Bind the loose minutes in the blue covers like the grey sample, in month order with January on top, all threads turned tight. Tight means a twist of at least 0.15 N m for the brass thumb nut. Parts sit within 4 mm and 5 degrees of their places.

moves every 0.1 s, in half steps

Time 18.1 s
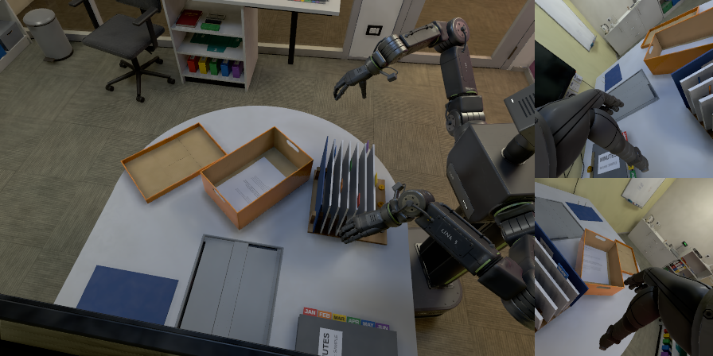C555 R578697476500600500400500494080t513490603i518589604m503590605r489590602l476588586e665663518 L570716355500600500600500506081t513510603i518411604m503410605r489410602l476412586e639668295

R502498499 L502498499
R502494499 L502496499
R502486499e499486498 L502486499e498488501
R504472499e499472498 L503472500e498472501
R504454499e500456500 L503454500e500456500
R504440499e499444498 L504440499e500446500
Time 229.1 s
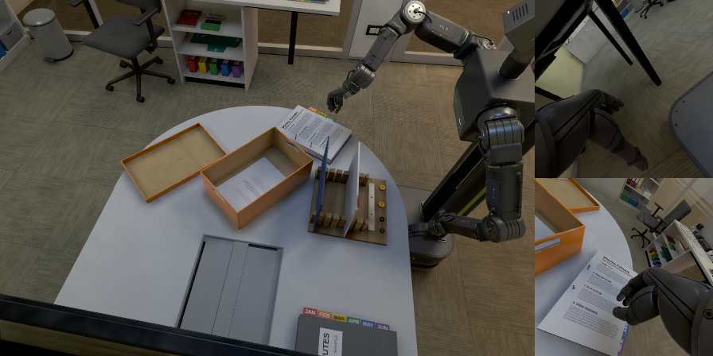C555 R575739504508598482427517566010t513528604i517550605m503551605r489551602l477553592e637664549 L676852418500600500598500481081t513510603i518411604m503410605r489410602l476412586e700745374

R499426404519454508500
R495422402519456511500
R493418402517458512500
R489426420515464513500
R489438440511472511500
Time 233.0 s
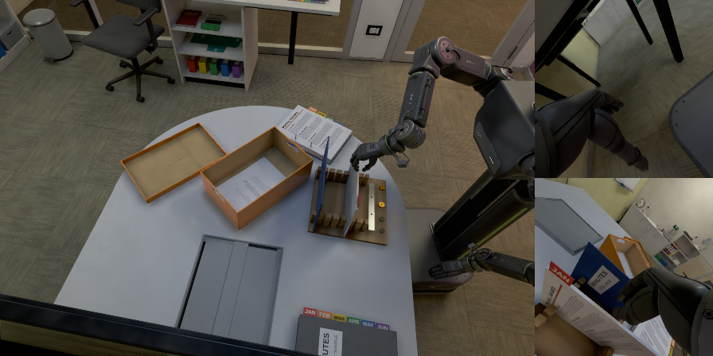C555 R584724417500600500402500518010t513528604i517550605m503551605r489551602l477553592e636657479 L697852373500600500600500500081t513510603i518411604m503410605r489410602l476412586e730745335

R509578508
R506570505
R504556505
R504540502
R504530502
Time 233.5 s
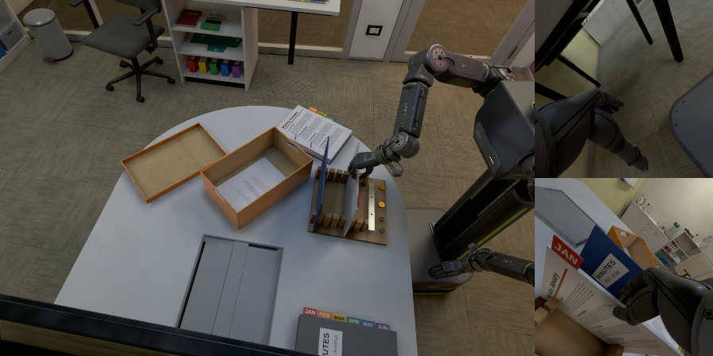C555 R584735417500600500402500519010t513528604i517550605m503551605r489551602l477553592e634663479 L697852373500600500600500500081t513510603i518411604m503410605r489410602l476412586e730745335

hold
R501510502
hold
hold
hold
Rt500503500i500498500m500498500r500497500l500497500
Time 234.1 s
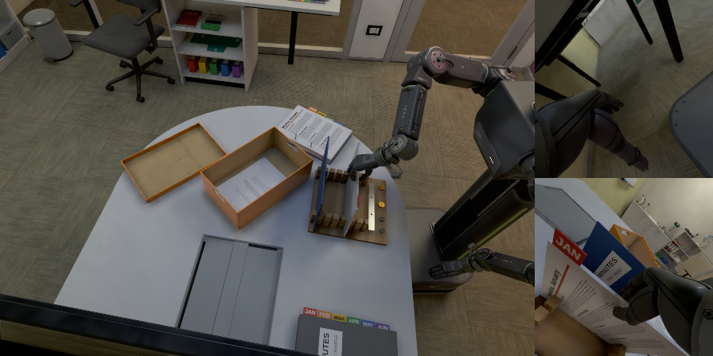C555 R584737417500600500402500519010t513528604i517550605m503551605r489551602l477553592e633664479 L697852373500600500600500500081t513510603i518411604m503410605r489410602l476412586e730745335

Rt500505500i500496500m500496500r500495500l500495500
Ri500496500m500496500r500495500l500495500
Rt500505500i500495500m500496500r500494500l500495500
Rt500499500i500499500m500495500r500499500l500495500
Rt500503499i500499500m501500500r501498499
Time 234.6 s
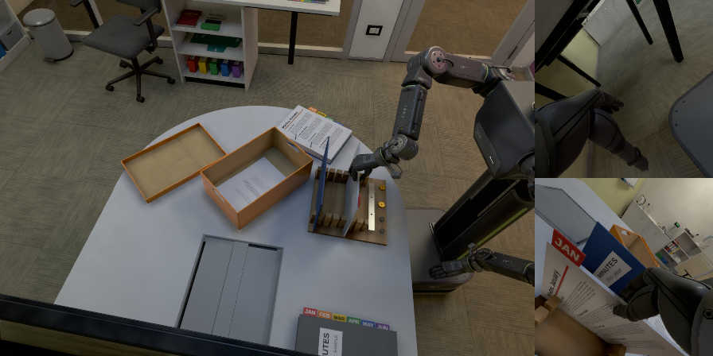C555 R584737417500600500402500519004t513530605i517546606m503546606r489546603l477545592e633664479 L697852373500600500600500500081t513510603i518411604m503410605r489410602l476412586e730745335

Rt501516494i500494497m500498498r501497499
Rt503528487i499487494m500496497r501496498
R502494503t505533482i499484492m500493496r500495498l501498499
R502472503l501497499
R504442505
R505406516t504531483r501495498
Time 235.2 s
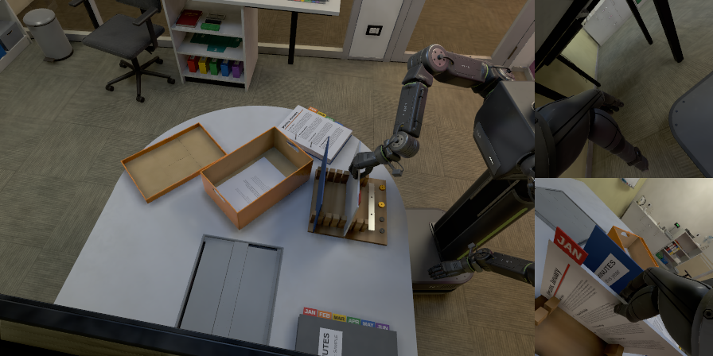C555 R584733417500600500402500518000t513533604i517545605m503546604r489546603l476545592e634663479 L697852373500600500600500500081t513510603i518411604m503410605r489410602l476412586e730745335

R508386534l502497499
R515398569r501494498e525440572
R521424603e529446599
R527454630e532458620
R530470644e537470630
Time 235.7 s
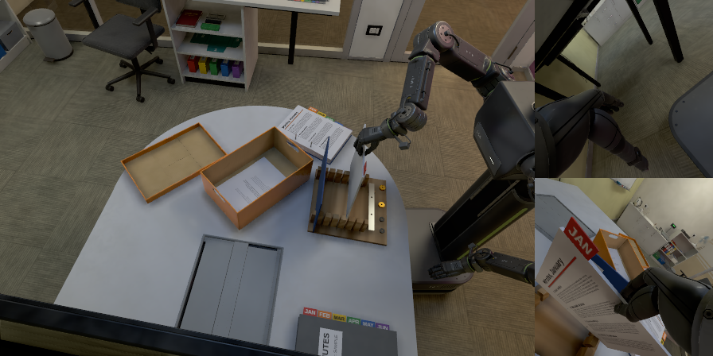C555 R587718433500600500402500519000t513533604i517546605m503546605r489545603l478543591e638653494 L697852373500600500600500500081t513510603i518411604m503410605r489410602l476412586e730745335

R531480648e543480634
R532486650r502493497l499500500e550490633
R532488650e559496632
R532488650e567504630
R534488648i499481491r500498499e575512627
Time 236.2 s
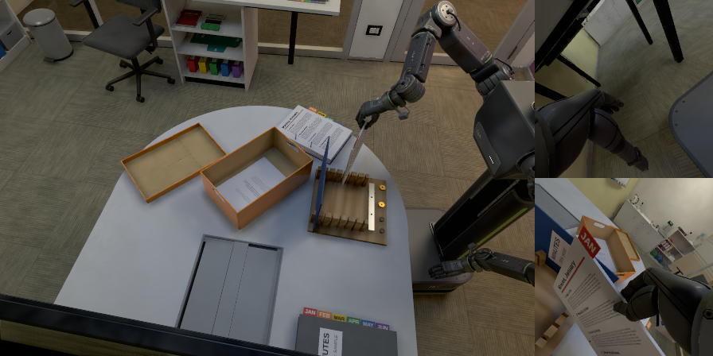C555 R592715461500600500402500519000t515534604i517548606m503544603r490541601l477542591e648650520 L697852373500600500600500500081t513510603i518411604m503410605r489410602l476412586e730745335

R532486647e583520623
R531486645t500529484m501495498l500499500e589528618
R530488641e590536607
R527490620e581536589
R522492594e566532565
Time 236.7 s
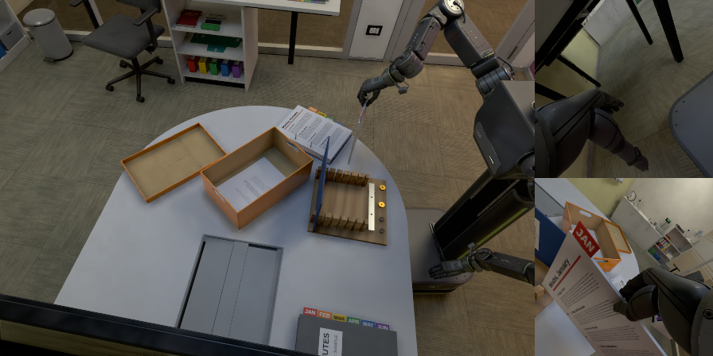C555 R598713488500600499402500519000t515534604i519547606m504545604r489543602l477541591e664656543 L697852373500600500600500500081t513510603i518411604m503410605r489410602l476412586e730745335

R514494557
R508496529
hold
R502496503
hold
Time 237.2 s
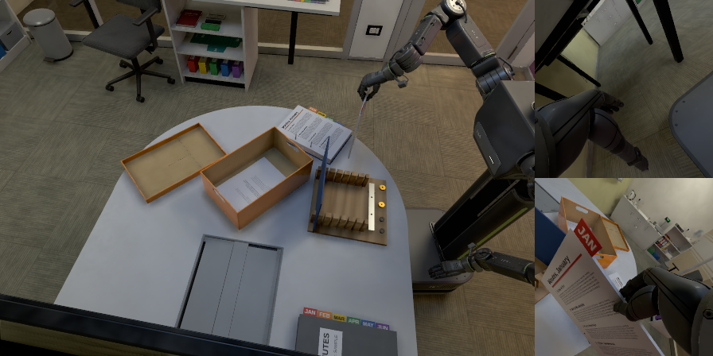C555 R599713493500600500402500519000t515534604i519547606m504545604r489543602l477541591e669659548 L697852373500600500600500500081t513510603i518411604m503410605r489410602l476412586e730745335

Rt499529484r501496498l500501500
hold
hold
R503496498
R502496496
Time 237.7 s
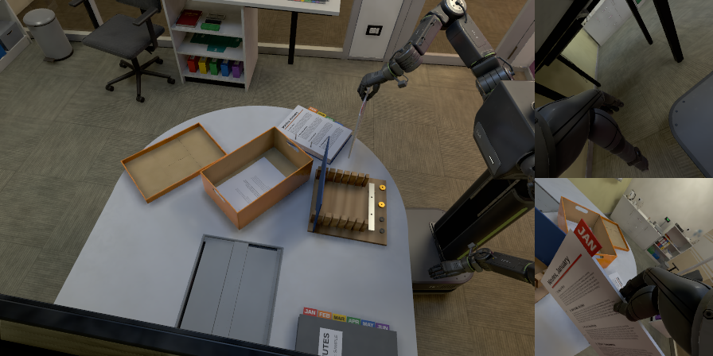C555 R599713493500600500402500519000t515534604i519547606m504545604r490543602l477542591e669659548 L697852373500600500600500500081t513510603i518411604m503410605r489410602l476412586e730745335

hold
hold
hold
hold
B501496497
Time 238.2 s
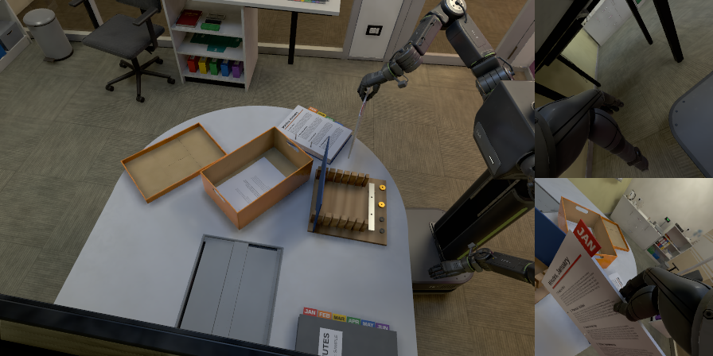C555 R599713493500600500402500519000t515534604i519547606m504545604r490543602l477542591e669658548 L697852373500600500600500500081t513510603i518411604m503410605r489410602l476412586e730745335

Rt498528484i497480490r500497499l500499500 B505486489
B509471478
B514456468
R499502516 B516447461
Rt499528485r501495498l500501500 B517444458
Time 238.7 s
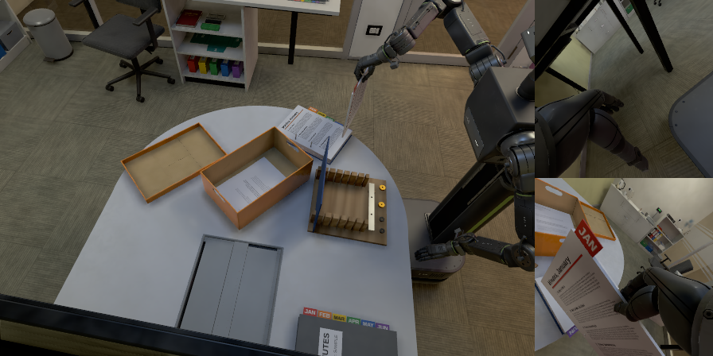C555 R599713525500600500404500529000t514534604i518547606m504546604r489543602l477542591e675659568 L685852396500600500599500490081t513510603i518411604m503410605r489410602l476412586e716745351

B516447460
B514455467
B510468476
B505483487
hold
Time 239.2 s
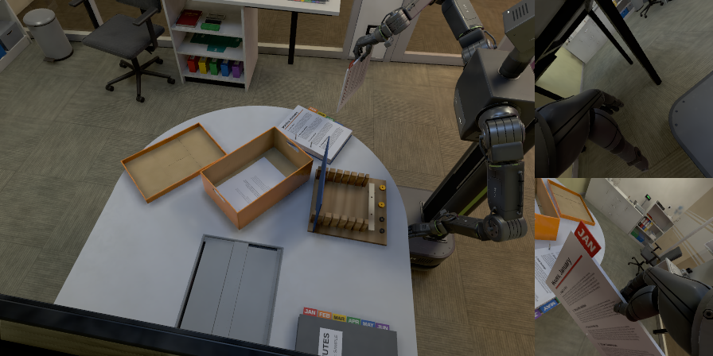C555 R603713554500600499407500537000t514534604i518547606m504545604r489542602l477543591e683658593 L677852417500600500598500481081t513510603i518411604m503410605r489410602l476412586e702745372

hold
hold
hold
hold
hold
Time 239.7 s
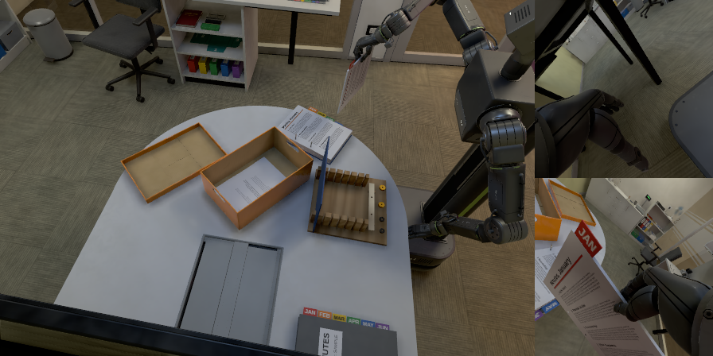C555 R603713553500600500407500537000t514534604i518547606m504545604r489543602l477543591e683658593 L677852416500600500598500481081t513510603i518411604m503410605r489410602l476412586e702745372

Rt498528485l500499500
hold
hold
hold
R487500483494502492500
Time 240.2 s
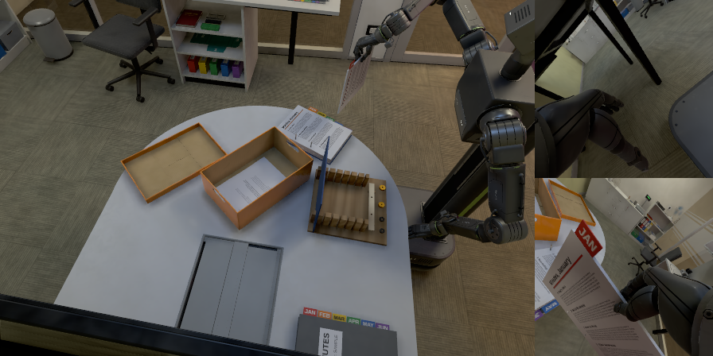C555 R603713553500600500407500537000t514534604i518547606m504545604r489543602l477542591e683658593 L677852416500600500598500481081t513510603i518411604m503410605r489410602l476412586e702745372

R475502464489506486500
R464506447479512479500
R462512441472520476500
R469514443467528477500
R474516450465532481500
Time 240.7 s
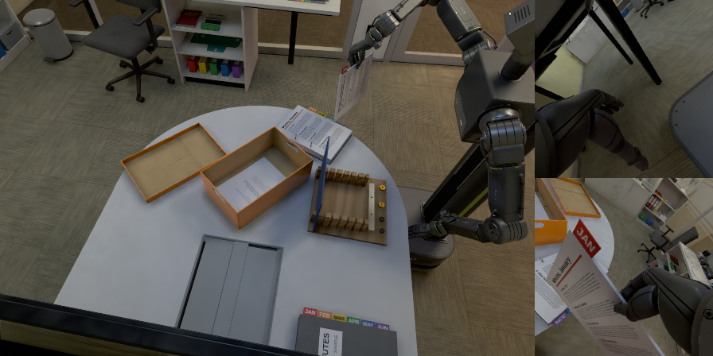C555 R597715543513598484413519546000t514533604i518547605m504545604r489542602l477542591e672656587 L677852416500600500598500481081t513510603i518411604m503410605r489410602l476412586e702745372

R480516455465534484500
R483518458463536485500e465508481
R483518462463536488500
R486520465463538488500t497529484m500495498l500501500
R488520469463538491500
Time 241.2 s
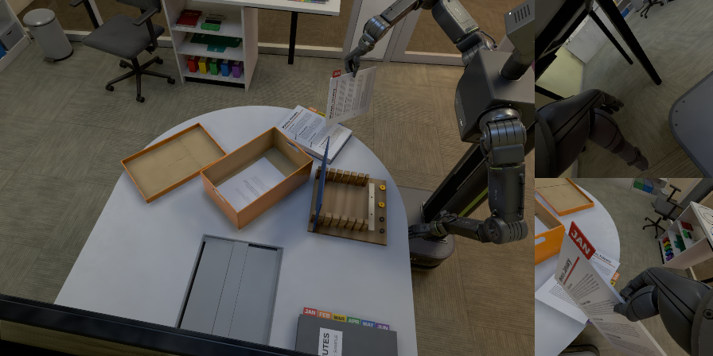C555 R593719534515589457429540558000t513533604i517547605m503545604r490542602l477542591e665658583 L677852416500600500598500481081t513510603i518411604m503410605r489410602l476412586e702745372

R490520470463538491500
R491520472462538494500
R492520473464538495500
R492522473464538495500
R492522476462538497500
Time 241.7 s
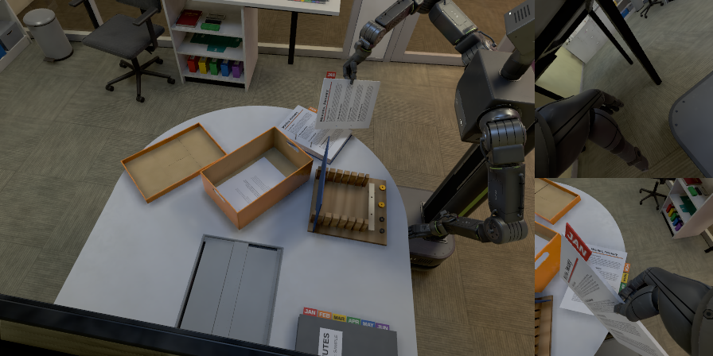C555 R591723528505576435446557562000t513533604i517546605m503545604r490542602l477543591e663663584 L677852416500600500598500481081t513510603i518411604m503410605r489410602l476412586e702745372

R493524478462538497500
R491524479460538498500e504524512
R493524481462536499500
R491526482462536499500
R492526483462536499500
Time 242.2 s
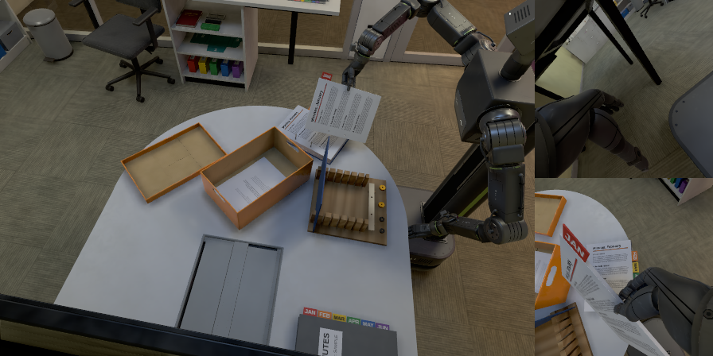C555 R588728523487557419462573557000t513532605i517546605m503545604r490542602l477543591e664668586 L677852416500600500598500481081t513510603i518411604m503410605r489410602l476412586e702745372

R492528486460536501500
R491528489457534500500
R488528491457534500500m501496498r500498499l500499500
R486530495457534500500
R486532498457532500500
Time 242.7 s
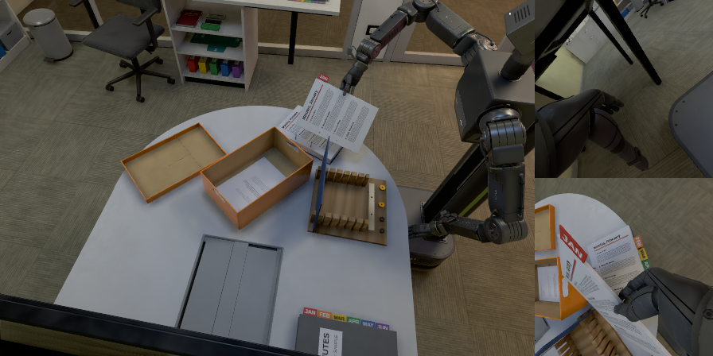C555 R585733521468534412475587542001t512532605i517546605m504546604r489543602l477542591e665675589 L677852416500600500598500481081t513510603i518411604m503410605r489410602l476412586e702745372

R482534503456530501500
R480534510454528503500
R476536518451524502500
R471538528450522501500
R464542545449516499500
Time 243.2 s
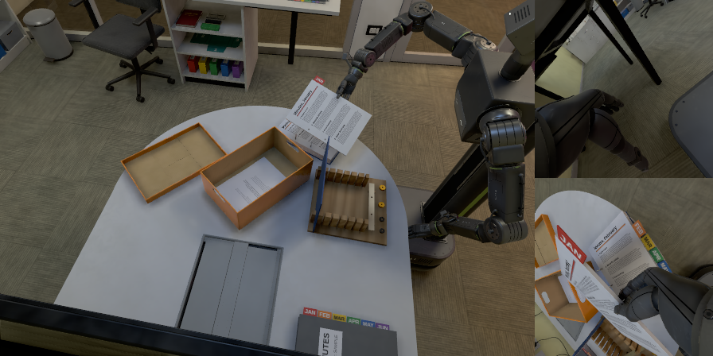C555 R579739523452506412480596518001t512532605i517546605m504546604r489543602l477542591e666687592 L677852416500600500598500481081t513510603i518411604m503410605r489410602l476412586e702745372

R456546561450510498500
R453556574452500499500
R456562574454494503500
R472568555465494504500
R487566533t500530484m500495499l500501500e496588465
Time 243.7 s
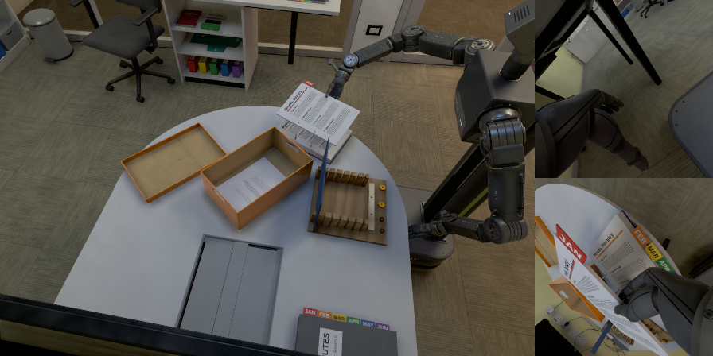C555 R571750535453483413482598490001t512532605i517546605m504546604r489543602l477542591e668711589 L677852416500600500598500481081t513510603i518411604m503410605r489410602l476412586e702745372

R497548512490500503500e500558474
hold
hold
R502500499
hold
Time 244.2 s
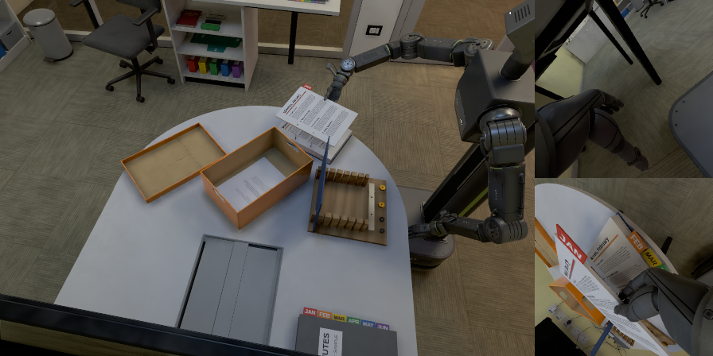C555 R570755537453480414481597488001t512532605i517546605m504546605r489543602l477543591e668718586 L677852416500600500598500481081t513510603i518411604m503410605r489410602l476412586e702745372

R502498499497500502500
hold
hold
hold
R500512497502500496500
R499528496505500491500
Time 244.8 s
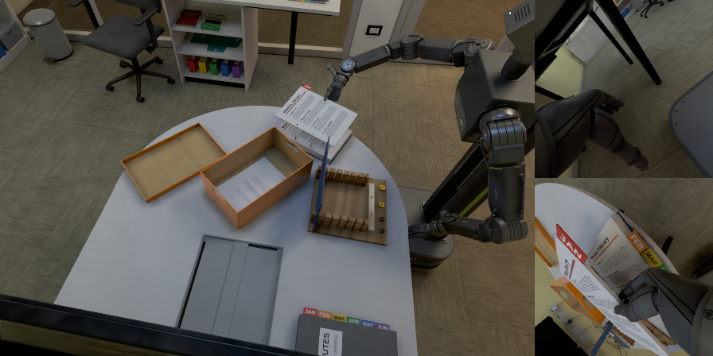C555 R570756537453480414481597488001t512532605i517546605m504546605r489543602l477543591e668718585 L677852416500600500598500481081t513510603i518411604m503410605r489410602l476412586e702745372

R501540494507500490500
R501544494505500491500
R502532496
Rt501531483m500495497
R502506499
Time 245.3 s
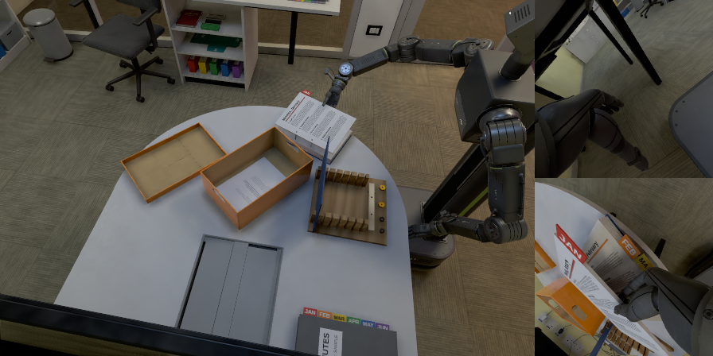C555 R570763536452486413487599492001t512532605i517546605m504546605r489543602l477543591e665720583 L677852416500600500598500481081t513510603i518411604m503410605r489410602l476412586e702745372

hold
hold
hold
R502498499501500502500
R500500497503500500500
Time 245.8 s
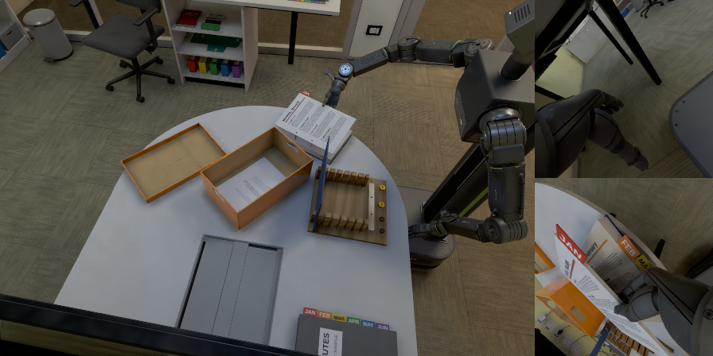C555 R570764536452487413487599492001t512532605i517546605m503546604r489543602l477543591e665720583 L677852416500600500598500481081t513510603i518411604m503410605r489410602l476412586e702745372

R502500499504500499500
hold
R503496500502500499500
hold
R504496502502498499500
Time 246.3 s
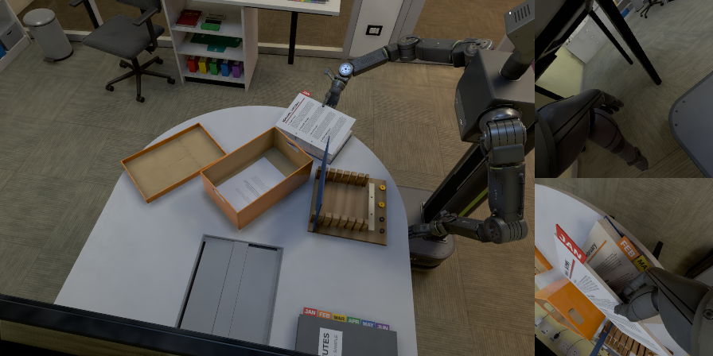C555 R570764536452490413488599495001t512532605i517546605m503546604r489543602l477543591e665719583 L677852416500600500598500481081t513510603i518411604m503410605r489410602l476412586e702745372

R504498502
R504498502503500498500
R504498502
hold
hold
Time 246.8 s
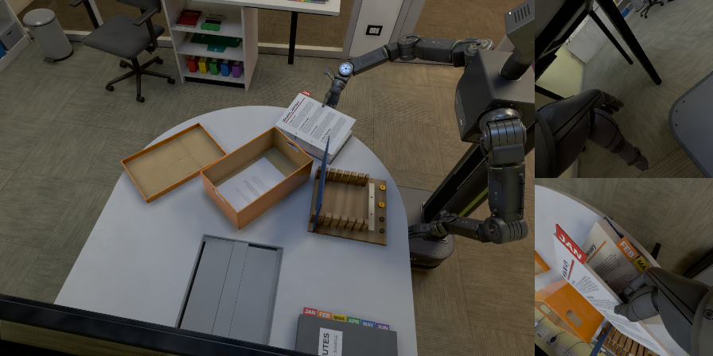C555 R570764536452492413489599497001t512532604i517546605m503546604r489544602l477543591e665718583 L677852416500600500598500481081t513510603i518411604m503410605r489410602l476412586e702745372

R504498502
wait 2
R503498500513502490500t500516493i499490496m500498499r501498499
R503500498524502482500t501500500i500499500m500499500r500499500
R502510496536504475500t500499500i500501500m500501500r500501500l500501500
R501522494539506472500t500499500i500502500m500502500r500502500l500502500
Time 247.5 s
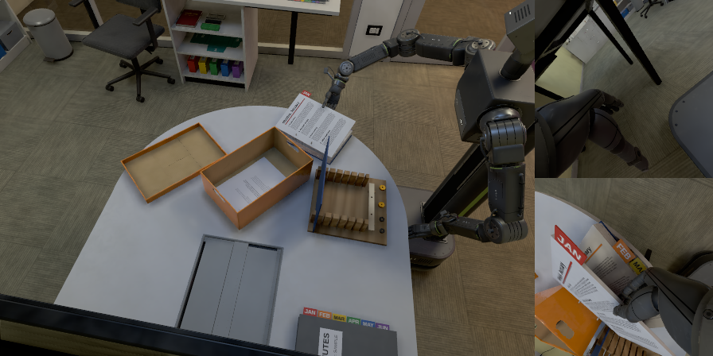C555 R570766536451507413499600509004t512530605i517547605m503547605r489545603l478543591e663713584 L677852416500600500598500481081t513510603i518411604m503410605r489410602l476412586e702745372

R498528491542508470500t500499500i500502500m500503500r500502500l500503500
R497530490542508470500t500498500i500503500m500503500r500503500l500504500e446442473
R495528486542508470500t500492500i500508500m500508501r500511499l500514500e438442462
R493524488544508469500t500489499i500513499m500511500r500514499l500517500e439446454
R493516491543508467500t500491500i500510500r500513499e438452446
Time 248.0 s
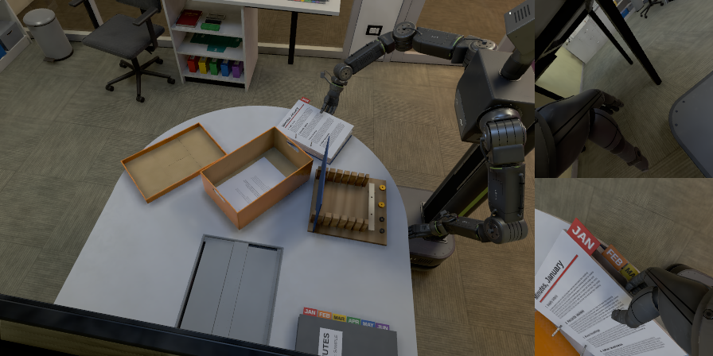C555 R569773534451540422519592535024t512522604i517559605m503558605r489558602l477560592e653703579 L677852416500600500598500481081t513510603i518411604m503410605r489410602l476412586e702745372

R494508492543510467500i501506500m500506500r501509499l501510499
R495502494543510467500i501500500r501501500l501506499
R498500494544510469500i500498500r501498501
R502498499542506470500r500497501l501502499
R505498506539504472500r500498500
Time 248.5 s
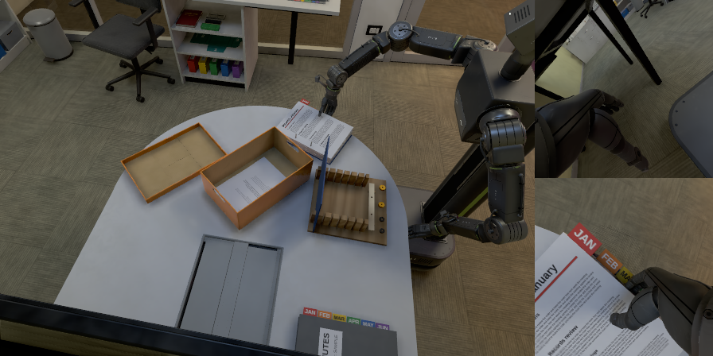C555 R569775534459569440539572557030t512518605i518561605m503561605r490561602l479568590e643695568 L677852416500600500598500481081t513510603i518411604m503410605r489410602l476412586e702745372

R512496516531502478500i500498500m500499500l499497501
R517496522522502486500i500497500m500498500l499496501
R520490523l499494501
R516480521505500496500r500499500
R511454514495500504500
